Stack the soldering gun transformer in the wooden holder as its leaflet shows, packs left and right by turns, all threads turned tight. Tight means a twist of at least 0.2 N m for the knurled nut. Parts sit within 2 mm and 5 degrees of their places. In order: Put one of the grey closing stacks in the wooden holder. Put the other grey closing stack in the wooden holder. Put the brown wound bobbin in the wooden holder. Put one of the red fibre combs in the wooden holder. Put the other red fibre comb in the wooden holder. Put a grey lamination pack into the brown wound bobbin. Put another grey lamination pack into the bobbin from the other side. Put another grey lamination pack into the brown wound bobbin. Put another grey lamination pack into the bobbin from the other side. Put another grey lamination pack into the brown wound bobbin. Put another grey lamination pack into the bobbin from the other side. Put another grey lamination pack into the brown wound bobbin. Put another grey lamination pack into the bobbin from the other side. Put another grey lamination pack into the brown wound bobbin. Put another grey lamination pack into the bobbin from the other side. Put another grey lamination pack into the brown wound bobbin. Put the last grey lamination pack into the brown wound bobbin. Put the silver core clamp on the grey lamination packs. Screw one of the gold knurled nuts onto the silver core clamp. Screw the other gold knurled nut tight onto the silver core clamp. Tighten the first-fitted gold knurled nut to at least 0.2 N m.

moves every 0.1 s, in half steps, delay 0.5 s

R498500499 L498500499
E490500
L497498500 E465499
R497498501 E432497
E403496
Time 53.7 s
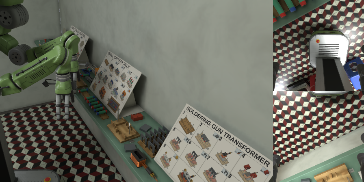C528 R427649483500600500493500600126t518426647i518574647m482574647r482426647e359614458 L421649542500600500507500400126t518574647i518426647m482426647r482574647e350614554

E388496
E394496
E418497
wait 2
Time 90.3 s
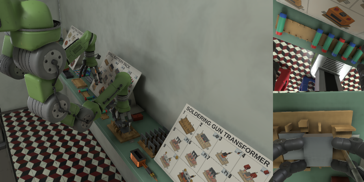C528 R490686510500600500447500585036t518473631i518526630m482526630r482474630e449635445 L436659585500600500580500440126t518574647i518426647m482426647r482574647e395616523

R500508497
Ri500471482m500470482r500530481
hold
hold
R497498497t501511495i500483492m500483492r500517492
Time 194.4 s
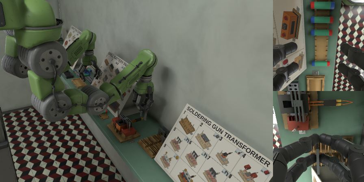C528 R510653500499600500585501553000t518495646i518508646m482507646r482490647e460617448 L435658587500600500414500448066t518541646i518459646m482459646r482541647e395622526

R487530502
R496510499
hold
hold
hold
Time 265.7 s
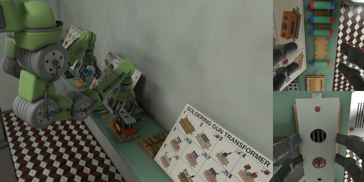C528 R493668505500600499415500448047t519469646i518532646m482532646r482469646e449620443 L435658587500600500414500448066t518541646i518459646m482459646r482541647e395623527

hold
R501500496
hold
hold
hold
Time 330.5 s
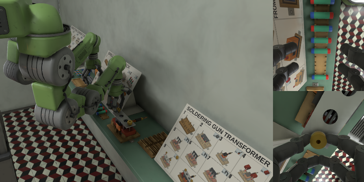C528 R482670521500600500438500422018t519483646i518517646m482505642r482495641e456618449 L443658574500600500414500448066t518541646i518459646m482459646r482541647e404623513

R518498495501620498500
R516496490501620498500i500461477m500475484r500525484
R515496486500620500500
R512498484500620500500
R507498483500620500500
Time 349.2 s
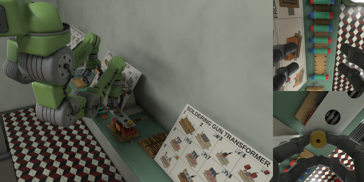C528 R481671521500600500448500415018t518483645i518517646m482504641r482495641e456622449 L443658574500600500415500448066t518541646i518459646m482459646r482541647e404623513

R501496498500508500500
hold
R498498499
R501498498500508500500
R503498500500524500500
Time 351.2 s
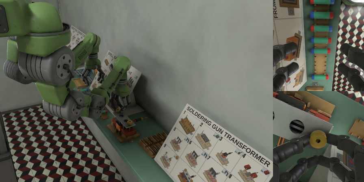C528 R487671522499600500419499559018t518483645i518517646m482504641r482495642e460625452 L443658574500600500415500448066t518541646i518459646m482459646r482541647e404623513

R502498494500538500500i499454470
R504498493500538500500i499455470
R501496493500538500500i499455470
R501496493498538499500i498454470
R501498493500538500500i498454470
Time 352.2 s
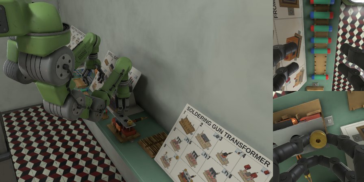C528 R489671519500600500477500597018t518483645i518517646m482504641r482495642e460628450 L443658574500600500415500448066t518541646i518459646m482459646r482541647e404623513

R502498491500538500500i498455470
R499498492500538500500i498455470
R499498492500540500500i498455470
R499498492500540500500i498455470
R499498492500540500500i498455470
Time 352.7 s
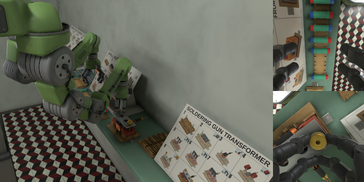C528 R489671518499600500513500599018t518483645i518517646m482504641r482495642e460629449 L443658574500600500415500448066t518541646i518459646m482459646r482541647e404623513

R497498492500540500500i498455470
R497498492498540499500i498455470
R497498492498540499500i498455470
R497498492500540500500i498455470
R497498492500540500500i498455470
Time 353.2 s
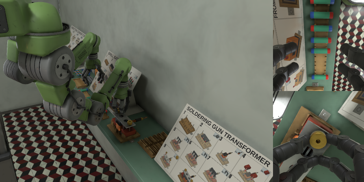C528 R489671516499600500546500589018t518483645i518517646m482504641r482495642e459630448 L443658574500600500415500448066t518541646i518459646m482459646r482541647e404623513

R495498493500540500500i497455470
R497498495500530500500i497455470
R500498494i497455470
R501498496500492500500i497455470
Ri497455470
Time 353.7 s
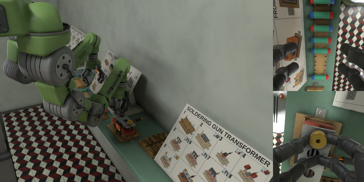C528 R488671515500600500574500568018t517483645i518517646m482504641r482495642e459632447 L443658574500600500415500448066t518541646i518459646m482459646r482541647e404623513

Ri497455470
Ri497455470
Ri497455470
Ri497455470
R500498497i497455470
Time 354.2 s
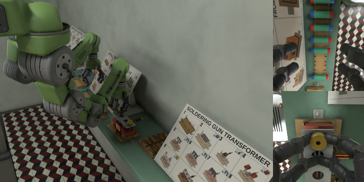C528 R487671515500600500581500558017t519484645i518517646m482504641r482495642e458632447 L443658574500600500415500448066t518541646i518459646m482459646r482541647e404623513

Ri497455470
Ri497455470
Ri497455470
R500498497i497455470
Ri497455470
hold
Rm500471477r500530477
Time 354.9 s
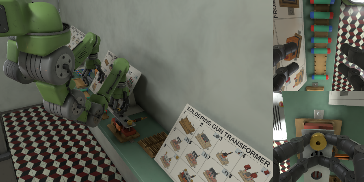C528 R487671515500600500581500558017t519484645i518516646m482504641r482495642e458632448 L443658574500600500414500448066t518541646i518459646m482459646r482541647e404623513

Rr500529477
Rm500472478r500528478
Rm500473478
Rr500527478
Rt500526487i500462478m500479484r500521484
R500498494t500510496i500484494m500495496r500505496
R501498493t500499500i500500501m500506501r500494501
Rt500499500i500501500m500507501r500493501
Rt500499499i500501499m500507501r500493501
Rt500499500i500501499
Rt500495500i500504499m500506502r500494502
Rt500493501i500505500m500511504r500490504
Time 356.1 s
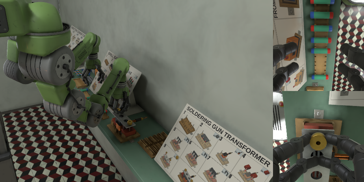C528 R487670515500600500581500559020t519482646i518518647m482506640r482493640e458632447 L443658574500600500415500448066t518541646i518459646m482459646r482541647e404623513

Ri500505500m500511504r500490504
Rt500499500i500502500m500509503r500492503
Rt499501500m500505502r500495502
hold
Rm500501501
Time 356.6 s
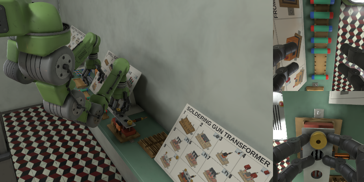C528 R487671515500600500581500559030t519477646i518522646m482517643r482483643e458632447 L443658574500600500414500448066t518541646i518459646m482459646r482541647e404623513

R500498497500494500500
R504496501501458498500
R512496505501416498500
R512496511500394500500m500499500r500501500
R508496512500390500500
R501496514503390500500
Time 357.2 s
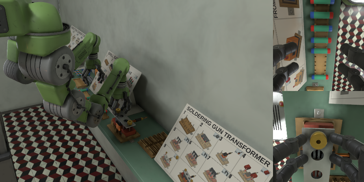C528 R487670515500600500581500559033t518475646i518525646m482526646r482474646e458632447 L443658574500600500415500448066t518541646i518459646m482459646r482541647e404623513

R498498514501392498500t500501500i500499500m500498500r500501500
R497500513500390500500t500504500i500496500m500495500r500504500
R494498513500396500500
R493498508500432500500t500504500i500496500m500495500r500504500
R497498500501474498500t500504500i500496500m500495500r500504500
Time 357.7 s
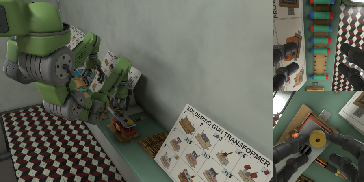C528 R489670518500600500511500599033t518476646i518525646m482525646r482475646e460628450 L443658574500600500415500448066t518541646i518459646m482459646r482541647e404623513

Rt500501500i500496500m500495500r500504500
R498498496500500500500t500498500i500499500m500495500r500504500
Ri500501500m500495500r500504500
Rm500495500r500504500
Rm500495500r500504500
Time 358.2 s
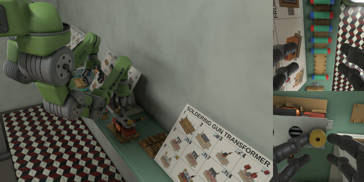C528 R488670522500600500435500576025t518480646i518520646m482520646r482479646e460626452 L443658574500600500415500448066t518541646i518459646m482459646r482541647e404623513

Rm500495500r500504500
Rm500495500r500504500
Rm500495500r500504500
Rm500495500r500504500
R500498497500502500500r500504500
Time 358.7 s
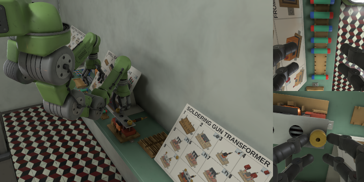C528 R488670521500600500435500576026t518478646i518521647m482512647r482485646e460626452 L443658574500600500415500448066t518541646i518459646m482459646r482541647e404623513

R501498496500516500500r500504500
R502500494500530500500r500505500
R502500491500536500500t500506498i500491497m500490495r500509496
R502498491500538500500t500519493i500472488m500472483r500526485
R502498491502538501500t500503501i500501501m500499500r500503500
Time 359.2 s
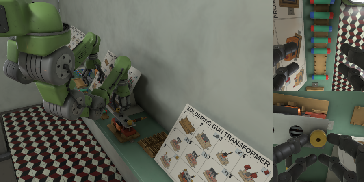C528 R488670521500600500435500576027t518478646i518521647m482506647r482491646e460626452 L443658574500600500415500448066t518541646i518459646m482459646r482541647e404623513

R502498491503538500500t500508497i500485495m500483491r500517492
R501498490500538500500t501521490i500469484m500467478r500533479
R499500492500538500500t501531482i500456470m500456462r500544463
R499498492500536500500m500457463r500543464
R499498492500538500500t501531483i500456471m500456463r500544464
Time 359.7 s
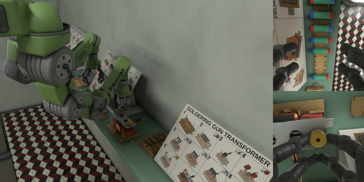C528 R489670520500600500460500592020t518482645i518517646m482504646r482494646e460627451 L443658574500600500415500448066t518541646i518459646m482459646r482541647e404623513

R495498490500538500500
R492496491500538500500i500457472
R491498492500538503500
R491498492500538503500
R497498497500496500500
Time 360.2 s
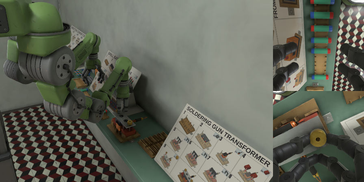C528 R490670519500600501493499600017t518483645i518517645m482504646r482495646e460628450 L443658574500600500414500448066t518541646i518459646m482459646r482541647e404623513

hold
Rt501526485
hold
hold
hold
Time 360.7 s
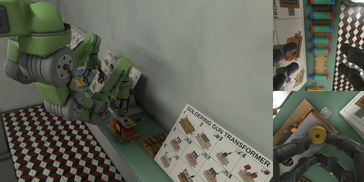C528 R491670517501600500525499597014t517485645i518515645m482503646r482495646e460629449 L443658574500600500414500448066t518541646i518459646m482459646r482541647e404623513

R497498497500500500500
hold
hold
Rt501518489i500467476m500454462r500546463
Rt501516490
hold
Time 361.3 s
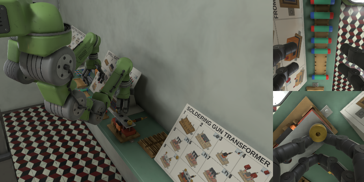C528 R492670517501600500517499598012t518486644i518514645m482503646r482495646e460629449 L443658574500600500415500448066t518541646i518459646m482459646r482541647e404623513

R482496500t501514492i500470479m500458466r500542467
R477496502500496503500t501501499i500486492m500479484r500522485
R475496502t501484504i500510502m500510497r500492497
Rt501477506i500521504m500524500r500478500
Rt501476506i500523504
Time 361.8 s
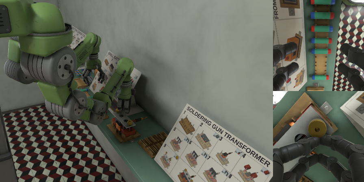C528 R493670517502600500518499598000t517497640i518506643m482503647r482495647e460629449 L443658574500600500414500448066t518541646i518459646m482459646r482541647e404623513

Rt501485503i500518503
Rt501497501i500506501m500506501r500494501
Rt500503500i500499500r500499500
Ri500496499
Rm500499500
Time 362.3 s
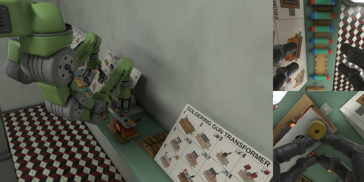C528 R491670517501600500517500598025t518479645i518519646m482517645r482483645e459629449 L443658573500600500415500448066t518541646i518459646m482459646r482541647e403623513

Rt500501500i500498500r500501500
Rt500501500i500498500
hold
Rt500501500m500499500r500501500
R500498497
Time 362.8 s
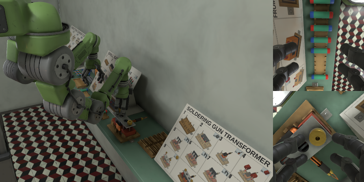C528 R490670518501600500517500599038t518473647i518527647m482527647r482473647e460629449 L443658574500600500415500448066t518541646i518459646m482459646r482541647e404623513

R501484496502496501500
R502468491502490501500
R510472479500468500500
R517488465498444499500
R523498459500432500500
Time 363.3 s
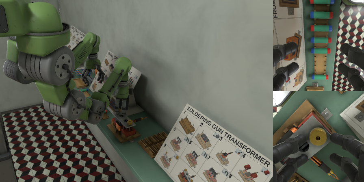C528 R490670517501600500517500599035t518475647i518525647m482526647r482475646e460629449 L443658574500600500415500448066t518541646i518459646m482459646r482541647e404623513

R524498457499428502500
R524498457499424502500
R524500457500424500500
R524500457500424500500
R523500456498426499500
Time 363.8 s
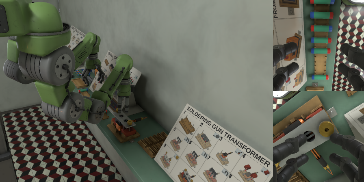C528 R493665513501600501486499599034t518475647i518525647m482525647r482475646e461628445 L443658574500600500415500448066t518541646i518459646m482459646r482541647e404623513

R521502460498434499500
R516506466500446500500
R509516481500468500500
R504526493500488500500
R500520497
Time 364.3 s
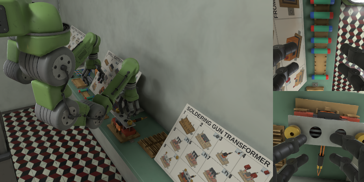C528 R500665502499600501426499567034t518475647i518525647m482525647r482475646e461627438 L443658574500600500415500448066t518541646i518459646m482459646r482541647e404623513

R498506499
hold
hold
R493498499498466499500
R489498501500432497500
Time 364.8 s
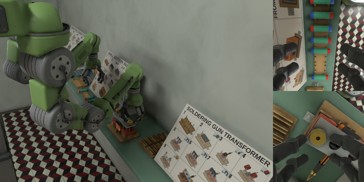C528 R503670496499600500408499539034t518475647i518525647m482525647r482475646e461628435 L443658574500600500415500448066t518541646i518459646m482459646r482541647e404623513

R486498498501420498500
R486500495500418500500t500503500i500497500m500496500r500502500
R486500495500418500500t500505500i500495500m500494500r500505500
R488498495500424500500t500505500i500495500m500494500
R494498495500454500500t500505500i500495500m500494500r500505500
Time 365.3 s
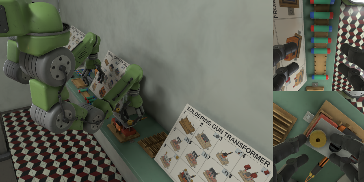C528 R502670496500600500403500522034t518475647i518525647m482525647r482475646e460627434 L443658574500600500415500448066t518541646i518459646m482459646r482541647e404623513

R497498497500484500500t500506500i500495500m500494500r500505500
Rt500501500i500495500m500494500r500505500
Ri500499499m500494499r500505500
Ri500500499m500494499r500505500
Rm500494500r500505500
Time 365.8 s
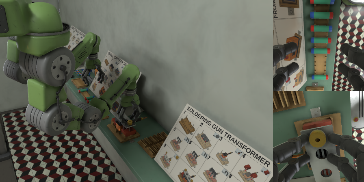C528 R499670496500600500412500453025t518480647i518521647m482520647r482479646e458625433 L443658574500600500415500448066t518541646i518459646m482459646r482541647e404623513

Rr500505500
Rm500495500r500505500
R500500497500502500500m500495500r500505500
R501500498500516500500r500505500
R503498500500530500500t500502499m500499500r500503500
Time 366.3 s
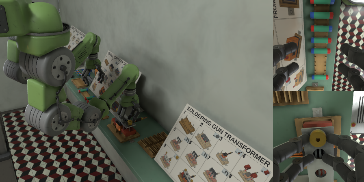C528 R499670496500600500413500450023t518480647i518520647m482511646r482486647e458625433 L443658574500600500415500448066t518541646i518459646m482459646r482541647e404623513

R504498498500538500500t500515494i500482493m500482490r500517491
R506498500500538500500t500527487i500465482m500466476r500533477
R504500498500538500500t501535480i500455471m500458464r500542465
R505498497501538498500r500541467
R505498497501538498500m500459466
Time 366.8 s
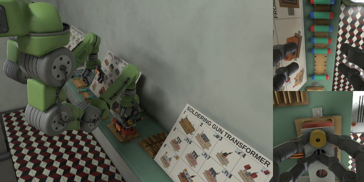C528 R499670496500600500410500457024t518480647i518520647m482506647r482492647e458626433 L443658574500600500415500448066t518541646i518459646m482459646r482541647e404623513

R505498497500538500500
R504498495500540500500
R504498495500540500500
R504498495500538500500
R504498495500538500500
